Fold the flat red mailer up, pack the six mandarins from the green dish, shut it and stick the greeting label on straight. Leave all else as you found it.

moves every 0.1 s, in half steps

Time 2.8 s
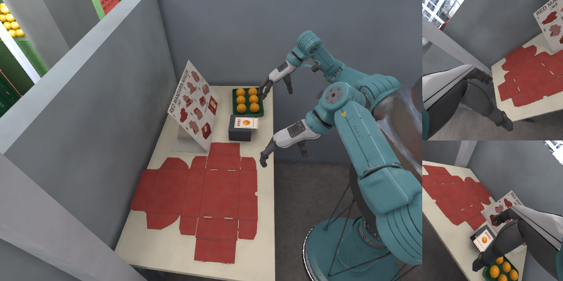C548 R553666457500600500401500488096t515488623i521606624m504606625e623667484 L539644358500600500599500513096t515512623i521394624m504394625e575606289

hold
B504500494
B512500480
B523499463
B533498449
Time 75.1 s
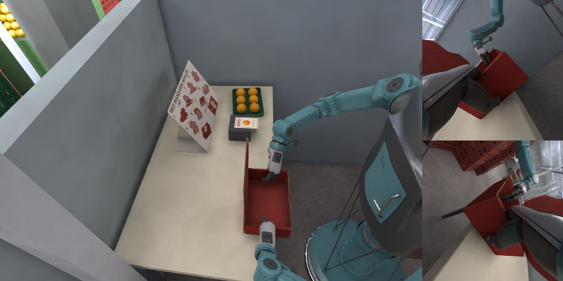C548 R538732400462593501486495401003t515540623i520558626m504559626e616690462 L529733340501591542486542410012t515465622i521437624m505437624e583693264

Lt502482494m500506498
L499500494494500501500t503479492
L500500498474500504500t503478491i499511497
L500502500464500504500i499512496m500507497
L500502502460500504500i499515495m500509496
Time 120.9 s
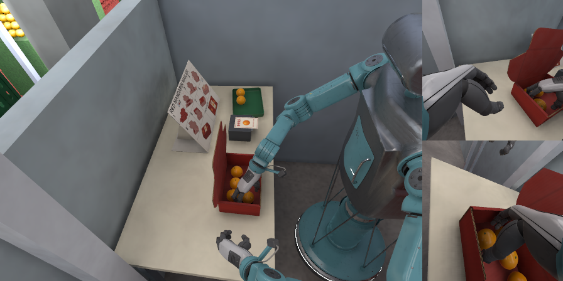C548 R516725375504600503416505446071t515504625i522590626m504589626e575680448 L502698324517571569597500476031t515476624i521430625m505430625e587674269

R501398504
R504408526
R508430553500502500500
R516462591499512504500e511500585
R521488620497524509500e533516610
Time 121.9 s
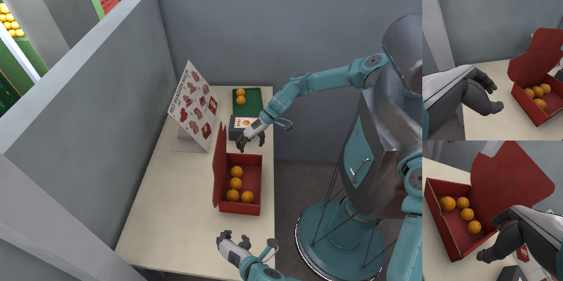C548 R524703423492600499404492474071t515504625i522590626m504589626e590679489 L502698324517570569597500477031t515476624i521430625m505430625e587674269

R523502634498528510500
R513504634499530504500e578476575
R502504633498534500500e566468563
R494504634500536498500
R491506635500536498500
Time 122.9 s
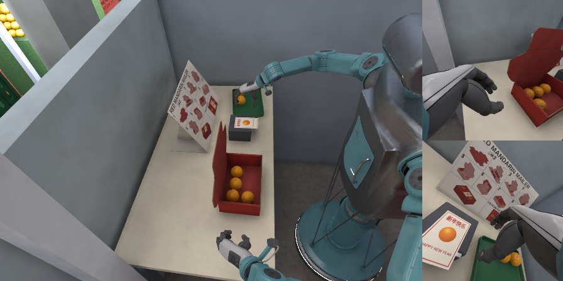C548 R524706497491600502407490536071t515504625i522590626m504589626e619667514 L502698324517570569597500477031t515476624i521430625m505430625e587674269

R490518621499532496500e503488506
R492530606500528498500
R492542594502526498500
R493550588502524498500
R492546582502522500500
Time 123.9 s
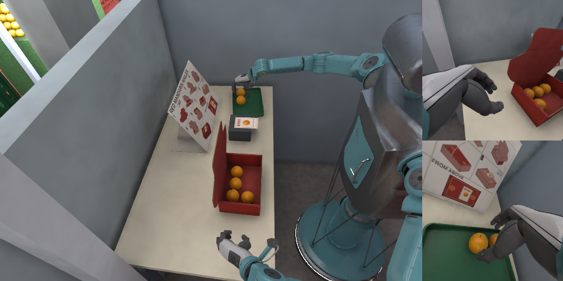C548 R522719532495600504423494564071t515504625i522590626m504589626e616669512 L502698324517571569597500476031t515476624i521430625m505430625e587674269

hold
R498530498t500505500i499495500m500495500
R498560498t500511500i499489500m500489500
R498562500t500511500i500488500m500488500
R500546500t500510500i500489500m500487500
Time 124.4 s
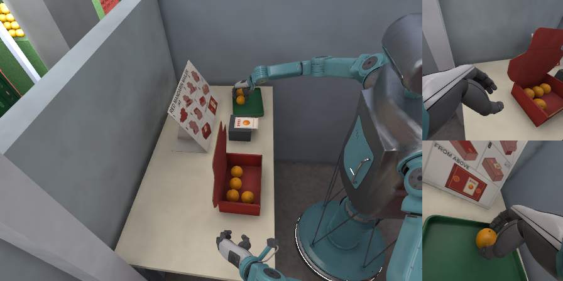C548 R521729532495600504423494564050t515513625i521579626m504578626e615673510 L502698324517571569597500476031t515476624i521430625m505430625e587674269

R500524498t500505500i500489500
Rt500502500i500499500m500500499
Rt501509499i500497499m500500499
Rt501515498i500495499m500499499
Ri500493499m500497499
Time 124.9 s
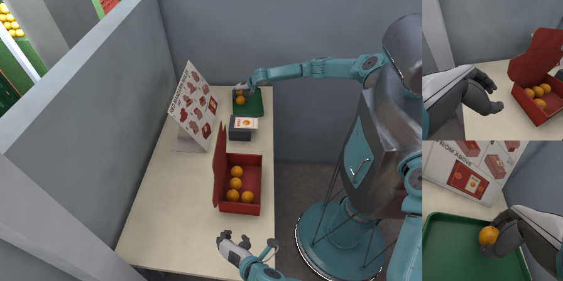C548 R521731532495600504423493564045t515516624i521576626m504576625e615674510 L502698324517571569597500476031t515476624i521430625m505430625e587674269

Rt501515498i499489499m500493499
Ri499489498m501492499
R500494502
R500468502
R499436496
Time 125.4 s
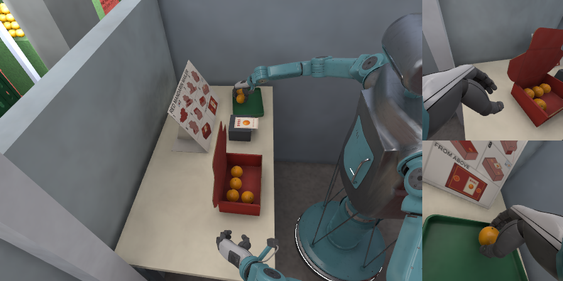C548 R521726532495600504423493564044t515516624i521574625m504574626e615673510 L502698324517571569597500476031t515476624i521430625m505430625e587674269

R502420475500494502500
R505418451500486502500e515466520
R505424426500480502500e515468518
R508436408500476502500
R509460387500470500500t500516497
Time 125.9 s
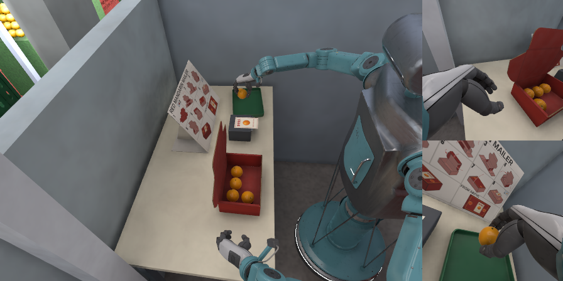C548 R523707514492600504414491550044t515516624i521574625m504574626e619666515 L502698324517570569597500476031t515476624i521430625m505430625e587674269

R509482373500466500500
R510494367500466502500
R512496367501466504500
R512496367498464502500
R510496367498464502500e469520481
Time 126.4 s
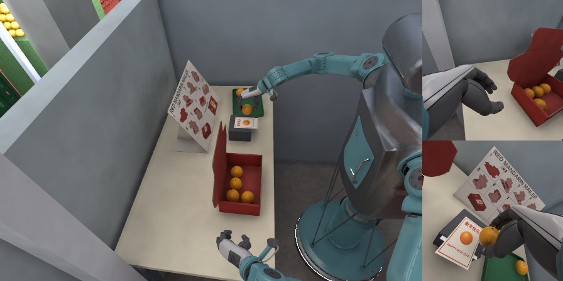C548 R525705478489599502403488520043t515516624i521574625m504574626e617670512 L502698324517571569597500476031t515476624i521430625m505430625e587674269

R510494367500464502500e462520476
R510494369500466502500e457524468
R510494369500466502500
R506494368500464500500
R494498369501464494500
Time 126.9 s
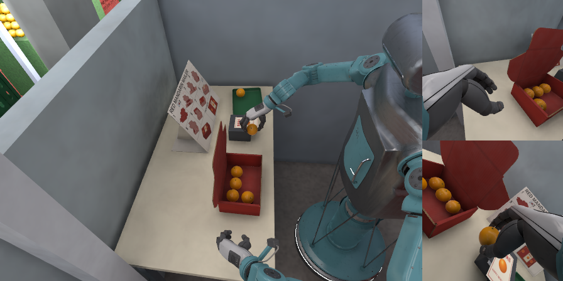C548 R527704445487599499401487490043t515516624i521574625m504574626e604677503 L502698324517571569597500476031t515476624i521430625m505430625e587674269

R482502369502464490500
R476504368504464487500
R474502370506464485500e415492410
R476502370506464485500e421482405
R476504372504466487500
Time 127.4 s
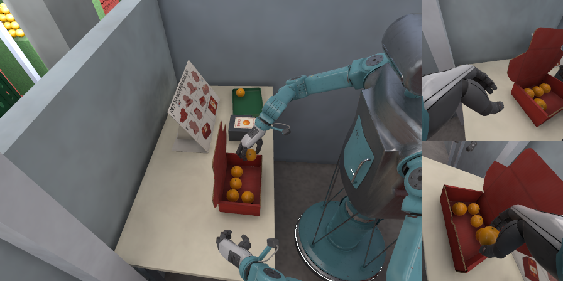C548 R522705410500600502410501457043t515516624i521574625m504574626e581677479 L502698324517571569597500476031t515476624i521430625m505430625e587674269

R481516392501476492500
R485532417499486496500
R490556451500494498500
R497574478
R499582496
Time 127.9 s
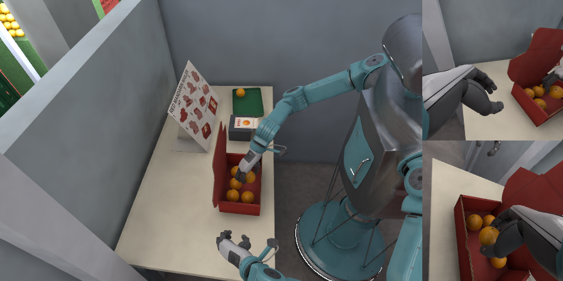C548 R519718390505600503416506446043t515516624i521574625m504574626e576679462 L502698324517571569597500476031t515476624i521430625m505430625e587674269

R500580500
R500564502
R500546502t501515498m500494498
R500524502
R500506500
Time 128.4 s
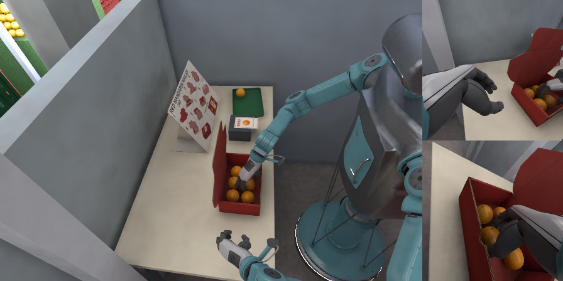C548 R519731391505600503416505446043t515516624i521574625m504574625e580685461 L502698324517571569597500476031t515476624i521430625m505430625e587674269

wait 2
R500500500t501508499i500496499m500497499
Rt500501500i500500501m500499500
Rt500499500i500501500m500501500
Rt500499500i500501500m500502500
Rt500498500i500502500m500502500
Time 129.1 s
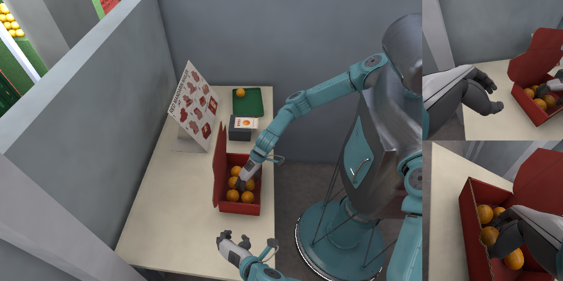C548 R519731391504600503416505446048t515513624i521576626m504576626e580685461 L502698324517571569597500476031t515476624i521430625m505430625e587674269

Rt500498500i500502500m500503500
Rt500492500i500509500m500509500
Rt500490500i500512500m500512500
Rt500493500
hold
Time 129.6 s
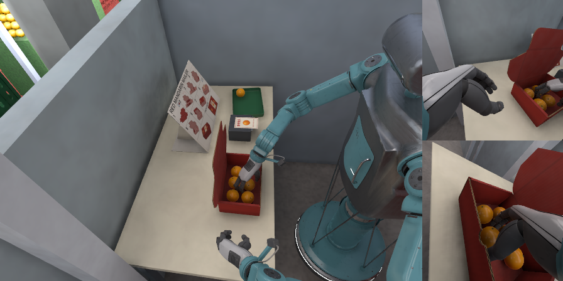C548 R519731391504600503416505446069t515504625i521588626m504588626e580685461 L502698324517571569597500476031t515476624i521430625m505430625e587674269

hold
hold
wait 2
R500484500
R500456500e487478508
R500424500
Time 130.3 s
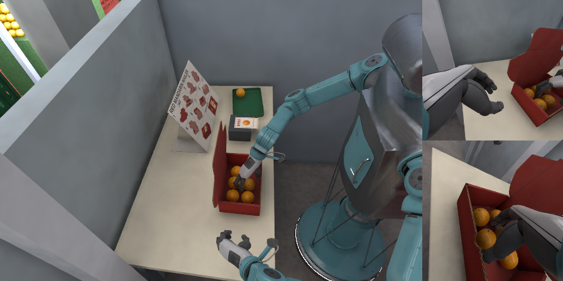C548 R519724391504600503416505446071t515503624i521589626m504589626e579683462 L502698324517571569597500476031t515476624i521430625m505430625e587674269

R500402500
R502402516
R506418542500502500500
R512448577499512504500
R519478612497524509500
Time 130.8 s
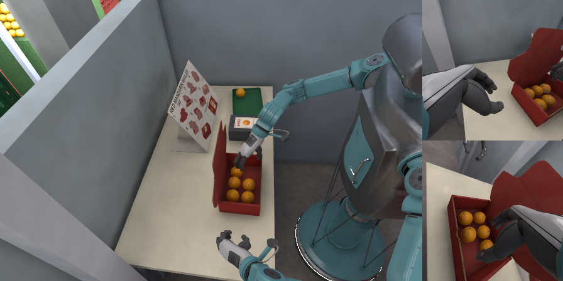C548 R521704403501600502413502452071t515503624i521589626m504589626e577676470 L502698324517570569597500476031t515476624i521430625m505430625e587674269

R524494632496534513500
R525498636494538515500e577510605
R525500636494538515500e584500600
R525502636496538513500
R519502637496536511500
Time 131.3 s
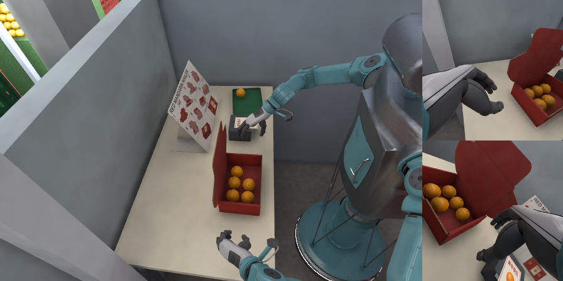C548 R527704440488599498402488485071t515503624i521589626m504589626e598678498 L502698324517570569597500477031t515476624i521430625m505430625e587674269

R507504637499532504500
R497504636500530500500
R492504635500530498500
R493506637499530496500
R493506637499530496500e541462532
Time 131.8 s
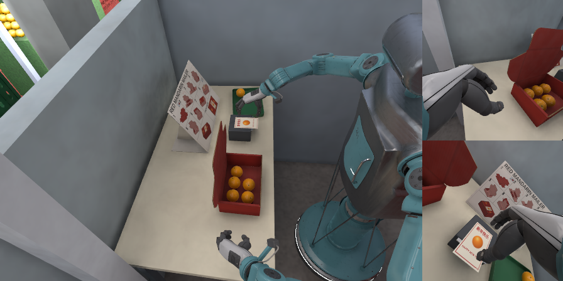C548 R526705473488599500401488511071t515503624i521589626m504589626e616671512 L502698324517570569597500477031t515476624i521430625m505430625e587674269

R491504637500530498500
R491504637502530498500
R493506637501532496500
R493506637500532498500
R492510631500528498500
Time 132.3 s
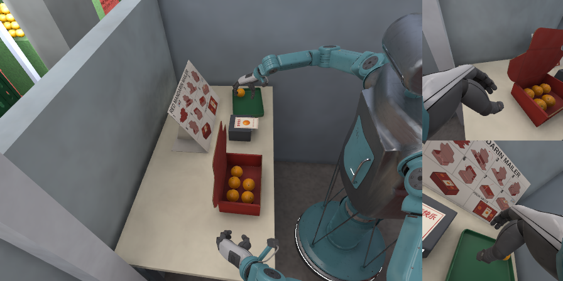C548 R524706511491600503408491539071t515503624i521589626m504589626e622664516 L502698324517571569597500477031t515476624i521430625m505430625e587674269

R492518621500526498500
R492528608502524498500
R493538598502522500500
R494542592502520500500
R494544590502520498500
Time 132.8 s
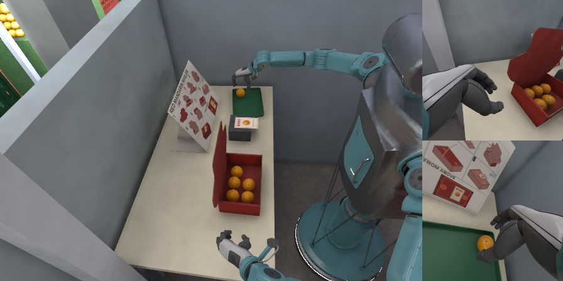C548 R523715543494600504420493559071t515503624i521589626m504589626e618666514 L502698324517571569597500477031t515476624i521430625m505430625e587674269

R495534570502516498500
R497518531
R499504506502502502500
R500500498
hold
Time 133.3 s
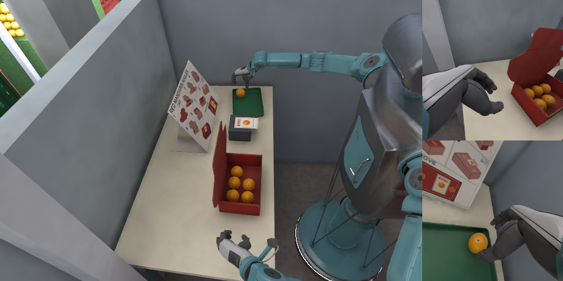C548 R522718550495600505423493564071t515503624i521589626m504589626e614668512 L502698324517571569597500476031t515476624i521430625m505430625e587674269

R498516498t500506500i500496500m500494500e496500499
R498546498t500511500i500490500m500489500e493510493
R498560498t500512500i500489500m500488500
R500556498t500511500i500489500m500488500
R500534500t500510500i500488500
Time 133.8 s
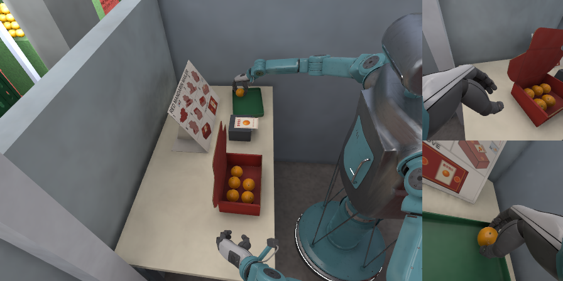C548 R522730549495600505423493563047t515515625i521577626m504576626e612671510 L502698324517571569597500476031t515476624i521430625m505430625e587674269

R502516500t500498500i500499500m500499500
Rt500505499i500498499m500498499
R500504500t501511498i499495498m501497498
Rt501516497i499492498m501495498
Rt501514498
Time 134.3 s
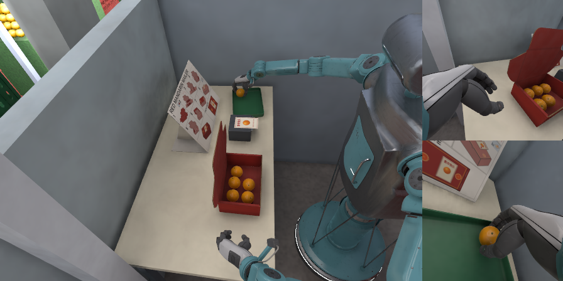C548 R522731549495600505423493563045t515516624i521576625m504576625e612672510 L502698324517571569597500476031t515476624i521430625m505430625e587674269

Rt501515498i500490499m500493499
hold
R500480500
R500450500
R500428486500496500500
R502422459500492500500
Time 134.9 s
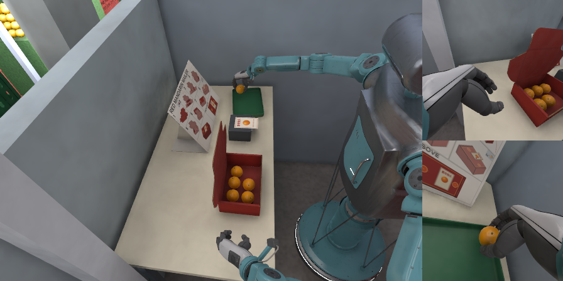C548 R522722548494600505422493563044t515516624i521575625m504575625e614668512 L502698324517571569597500476031t515476624i521430625m505430625e587674269

R504422435500486500500
R507428414498480502500
R508446396498476502500
R507472377500474502500
R508490367500472502500e513496504
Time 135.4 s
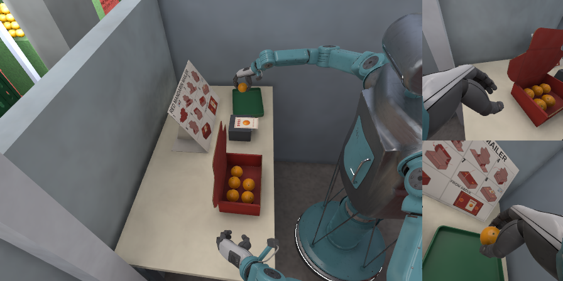C548 R523706527492600504414491550043t515516624i522574625m504575625e622664516 L502698324517570569597500476031t515476624i521430625m505430625e587674269

R508498365498470500500
R508498365498470500500
R508498365500470502500
R508496365500470502500
R508496367498470502500
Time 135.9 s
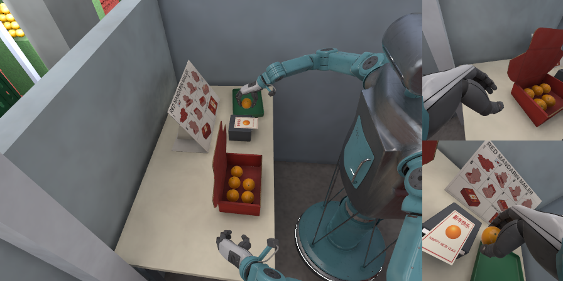C548 R525705487489599503403489522041t516517624i522573625m504575625e620667514 L502698324517571569597500476031t515476624i521430625m505430625e587674269

R508494367498470502500
R508496367500470502500e455526471
R508496367500470502500
R508494367500470502500
R500496366501466496500
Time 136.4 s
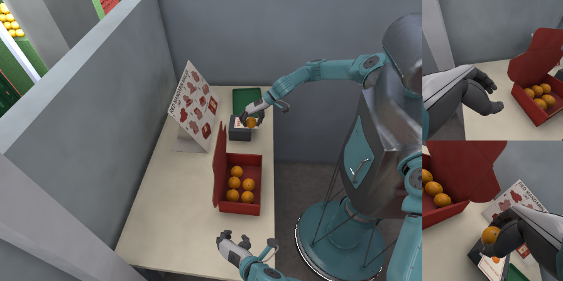C548 R528704451486599499401486494041t516517624i522573625m504575625e607676505 L502698324517571569597500476031t515476624i521430625m505430625e587674269

R485500367503456483500
R476504368508450474500
R474504368510446472500
R477510378507454479500
R482522400504472487500e443492422
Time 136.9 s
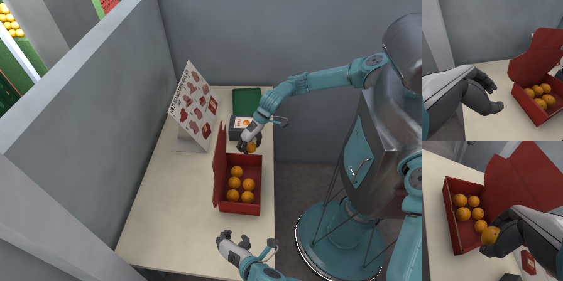C548 R523705415506600504413507452041t516517624i522573625m504575625e582675482 L502698324517571569597500476031t515476624i521430625m505430625e587674269

R488544433501486494500
R493564465t499513498i499494499
R498578486
R500584498
R500574502
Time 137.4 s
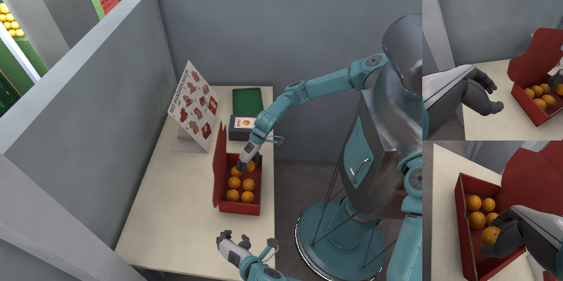C548 R521720405509599506416511446042t515517624i521573625m504575626e581681473 L502698324517571569597500476031t515476624i521430625m505430625e587674269

R500556502500500500500
R500534500
R500514500
hold
hold
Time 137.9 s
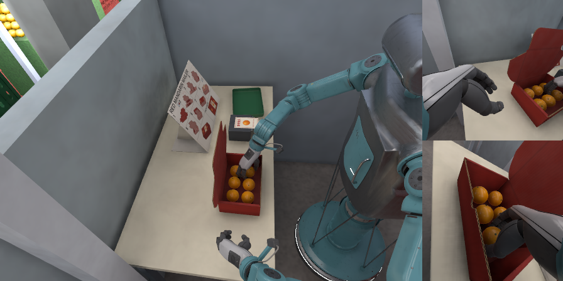C548 R521731406509599506416511446042t515517624i521573625m504575626e583685472 L502698324517571569597500476031t515476624i521430625m505430625e587674269

Rt501510499i500496499m501495499
Rt500503500i500498500m500498500
Rt500499500i500501500m500501500
Rt500499500i500501500m500501500
Rt500499500i500502500m500502500
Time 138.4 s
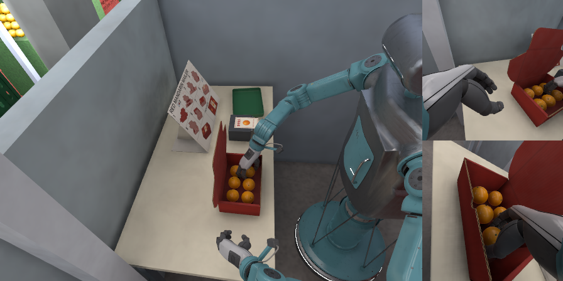C548 R521731406509599506416511446046t515515624i521574625m504577626e583685472 L502698324517571569597500476031t515476624i521430625m505430625e587674269

Rt500498500i500502500m500502500
Rt500495500i500507500m500506500
Rt500490500i500511500m500511499
Rt500493500m500508499
Rt500497500
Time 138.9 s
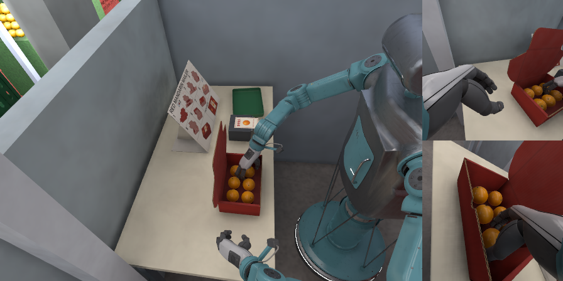C548 R521731406509599506416510446064t515507625i521585625m504587625e583685472 L502698324517571569597500476031t515476624i521430625m505430625e587674269

hold
Rm500499500
R500496500
R500470500t501500500
R500438500
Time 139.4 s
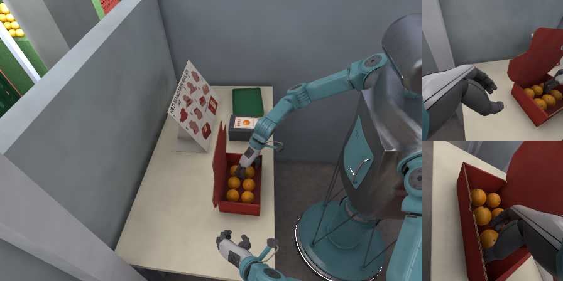C548 R521728405509599505416510446065t515507624i521586625m504586625e583684472 L502698324517571569597500476031t515476624i521430625m505430625e587674269

R500410500
R501396506e474452512
R505408532500504502500
R512436565499510504500
R518466602494528513500
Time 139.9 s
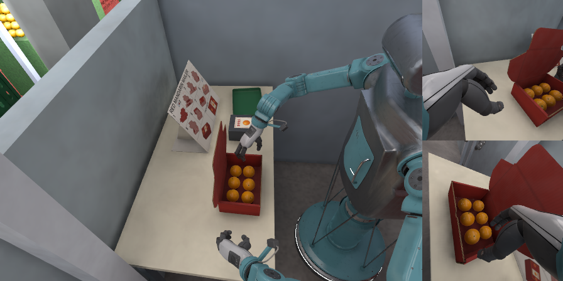C548 R523704415505600504413507452065t515507624i521586625m504586625e581675480 L502698324517570569597500476031t515476624i521430625m505430625e587674269

R524488628491546522500
R530498639490554528500
R528500629492552526500
R516500580494532515500
R504500526499512506500
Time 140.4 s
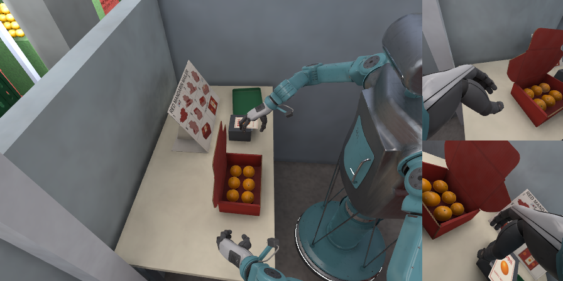C548 R528703444486599498402486488065t515507624i521586625m504586625e604677502 L502698324517570569597500476031t515476624i521430625m505430625e587674269

hold
hold
R474496514475508498500t500502500i500497500m500497500 L472498516508488499500
R446490529447516496500t500508500i500492500m500492500 L446498533514474500500
R435488536437520496500t500512500i500488500m500488500e518498511 L436500542516468500500
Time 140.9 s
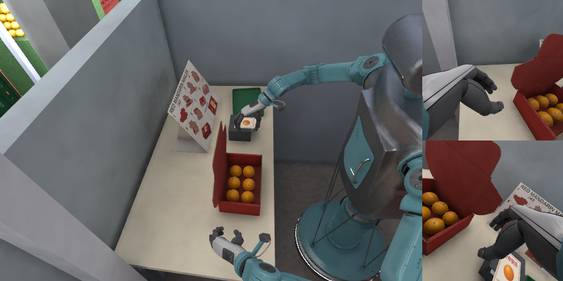C548 R520702447487596475401486500055t515511625i521581625m504581625e606678503 L494698329508566575599501488031t515476624i521430625m505430625e584676272

R435486536437520498500t500511500i500488500m500488500e513502504 L438498542518468499500
R436488534437520500500t500510500i500495500m500495500e508510497 L448498542516474500500
R438492532435522500500t500503500i500495500m500495500 L460500545510480498500
R436490532435522498500t500503500 L481500547506488499500
R441492523441520499500m500499500 L497500547
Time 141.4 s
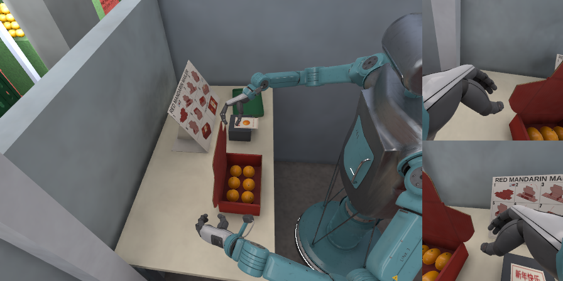C548 R505698453481570432403495523035t515521625i521571626m504571625e606680501 L483697340495557582600500506031t515476624i521430625m505430625e578680279

R460494488464514500500t500507499i499495499m500498500 L504500542
R479498453484506500500t500502500i500499500m500499500 L504498536
R489498441i500501500 L505500532
R494500446 L505500530
R495500452 L502500528
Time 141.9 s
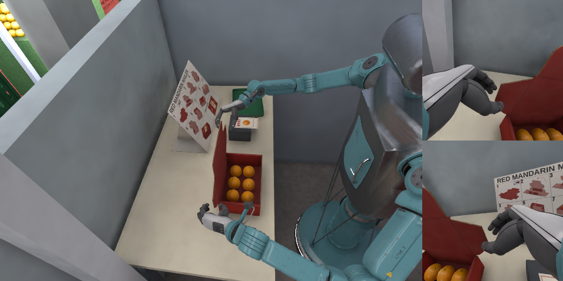C548 R498697443476557421404500529030t515524625i521569625m504570625e602685494 L484697350495557582600500506031t515476624i521430625m505430625e577682282

R496500458 L502500526
R496500474 L502502516
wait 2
L500500500
Rt500503500i500497500m500497500 Lt500498500i501501500m499503500
Rt500505500i500495500m500495500 Lt500496500i501503500m499505500
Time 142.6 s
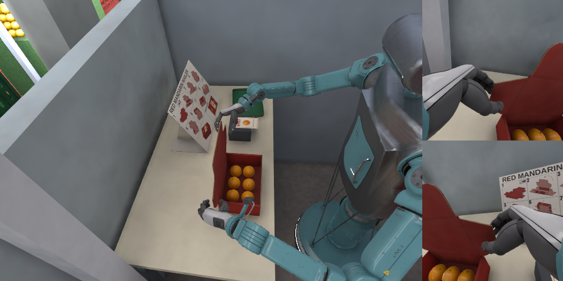C548 R497697438476557422404500529030t515525625i521569625m504569625e600686492 L485697353495557582600500506030t515476624i521430625m504431625e576683284

Rt500505500m500495500
Rt500505500i500495500m500495500 Lt500497500i500503500m500505500
Rt500505500i500495500m500495500 Lt500497500i500503500m500505500
Rt500504500i500495500m500495500 Li500503500m500505500
Rt500505500i500495500m500495500 Lt500497500i500503500m500505500
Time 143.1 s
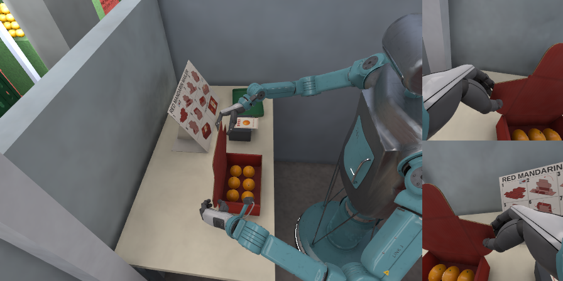C548 R497697438476557422404500529014t516532625i521561625m504561625e600686492 L485697353495557582600500506019t515471624i521435625m504439625e576683284

Rt500505500i500495500m500495500 Lt500497500i500503500m500505500
Rt499505500i500495500m500495500 Lt500497500i500503500m500505500
Ri500494500m500495500 Lt500497501i500503501m500505500
Rt500499500i500494500m500495500 Lt500497501i500503501m500505500
Rt500503499i500498499m500499499 Lt500496500i500505500m500500499
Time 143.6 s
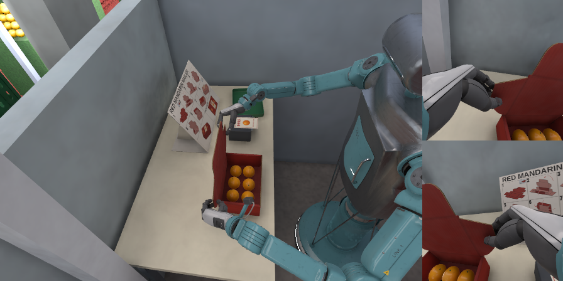C548 R497697438476557422404500529002t515537625i521553626m504554626e600686492 L485697353495557582600500506009t515467625i521439626m504446626e576683284

Rt501510497i499496498m501498499 Lt500494500i500507500
Rt501517494i499494496m501497497 Lt500494500i500507500m500498500
Rt501517494i499492496 Lt500495500i500506500
R500500500i500491496m500495497 Li500503499
Rt501514495 Lt500493497i499505497m501502499
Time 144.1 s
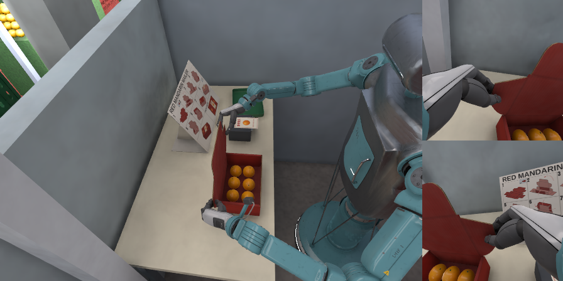C548 R497697437476557422404500529000t515540624i521552624m504554625e600686492 L485697353495557582600500506001t515461625i522446626m504444626e576683284

Lt501488495i499509496m501504498
Lt501484493i499511495m500505497
Lm500505498
hold
Lt502486495
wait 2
R504500499500504500500
R519502493500518500500
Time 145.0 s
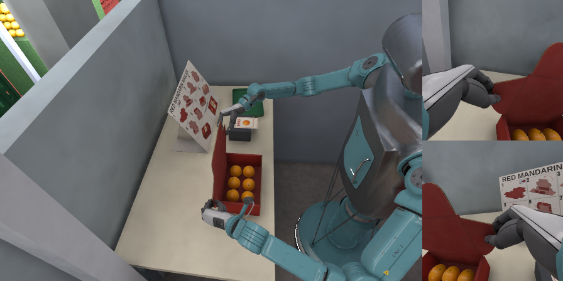C548 R497697437475557422405500530000t515540624i522552625m504554625e600687491 L485697353495557582600500506000t515460624i522447625m504445625e576683284

R534502487500536500500 L504500499500496500500
R542502481500544500500 L524502500500480500500
R543504475500546500500 L545502505498464500500
R542506469500544500500 L555504514500456500500
R539506462498544500500e517552427 L554506522502454500500
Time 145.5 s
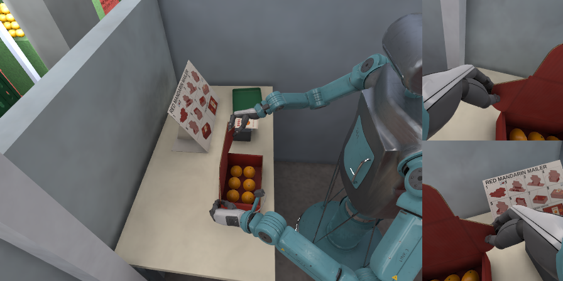C548 R507697434448558437423499564000t514540624i522552624m504555625e609700482 L491698353476558578596500529000t514459624i522448625m504444625e584688282

R534510456498542502500 L551508531502454502500
R531514453499542506500 L548512535503454506500
R529520451499544506500e516536406 L544516538503454508500
R527522449499544508500e503520425 L543520540505454507500
R521524450500540510500e489506445 L537522543505456509500
